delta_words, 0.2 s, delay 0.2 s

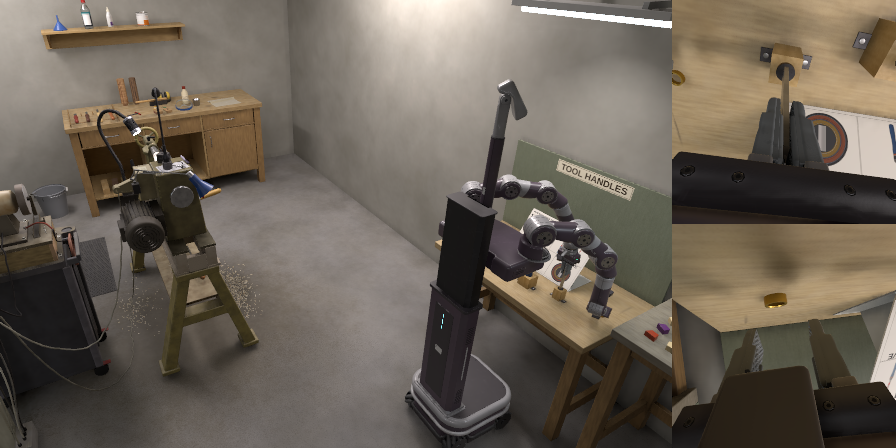R 1269 1467 1761, 54 57 61, -75 0 66, 48. L 1143 1359 1924, 10 99 5, -47 0 88, 10. Base. Camera 1524, 0 49 87, 100 0 0

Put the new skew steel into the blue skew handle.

R right 0 L left 2 up 51 away 3 tipaway 0 close 10 B500500500
